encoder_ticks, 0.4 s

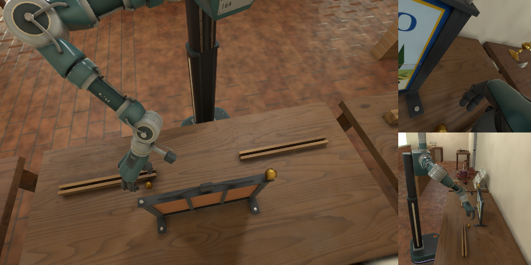R joints 99 86 -141 112 32 -67 123, 361 -487 116, -1 0 -100, 34 -94 0, 49, tips 15 15 124, 24 79 125, 6 79 125, -10 40 66, -21 40 59. Torso joints 790. Base. Camera 639 -394 775, -45 21 -87, 47 88 -3
3171,3030,441,3325,2407,1289,3451,49,15,15,124,24,79,125,6,79,125,-10,40,66,-21,40,59,790,0,0,2048

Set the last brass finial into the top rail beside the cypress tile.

3105,2976,424,3278,2375,1349,3534,49,15,15,124,24,79,125,6,79,125,-10,40,66,-22,40,58,790,0,0,2048
